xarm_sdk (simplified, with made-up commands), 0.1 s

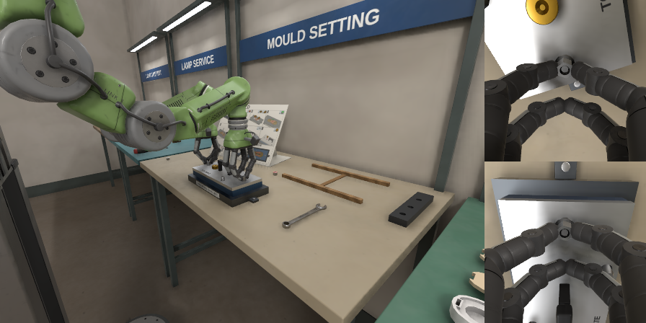R 471 -86 72, 0 0 -100, -100 -6 0, 8, tips 19 -12 146, 18 12 146, -18 6 143, -18 -6 143. L 476 138 73, 0 0 -100, -93 36 0, 8, tips 19 12 145, 18 -13 146, -18 -6 143, -18 6 143. Base. Camera 62 -655 325, 57 77 -29, 80 -60 -3
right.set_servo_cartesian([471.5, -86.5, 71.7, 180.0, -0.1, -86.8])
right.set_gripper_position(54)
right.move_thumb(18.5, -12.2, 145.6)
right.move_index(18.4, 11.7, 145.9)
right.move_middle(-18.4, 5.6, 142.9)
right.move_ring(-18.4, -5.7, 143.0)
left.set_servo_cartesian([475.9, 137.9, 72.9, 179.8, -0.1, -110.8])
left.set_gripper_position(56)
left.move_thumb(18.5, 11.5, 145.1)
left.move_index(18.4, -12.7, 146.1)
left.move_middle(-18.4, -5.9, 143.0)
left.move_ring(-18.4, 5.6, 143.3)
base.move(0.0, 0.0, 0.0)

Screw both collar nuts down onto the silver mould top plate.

right.set_servo_cartesian([480.5, -88.1, 72.0, 179.9, -0.1, -117.3])
right.set_gripper_position(0)
right.move_thumb(18.5, -2.2, 140.6)
right.move_index(18.4, -5.3, 137.8)
right.move_middle(-18.4, -3.5, 138.9)
right.move_ring(-18.4, 3.3, 139.0)
left.set_servo_cartesian([482.3, 131.9, 73.1, 179.7, -0.2, -139.8])
left.set_gripper_position(0)
left.move_thumb(18.5, 0.5, 141.1)
left.move_index(18.4, 7.2, 137.1)
left.move_middle(-18.4, 5.1, 138.0)
left.move_ring(-18.4, -5.4, 138.3)
base.move(0.1, -0.2, 0.0)
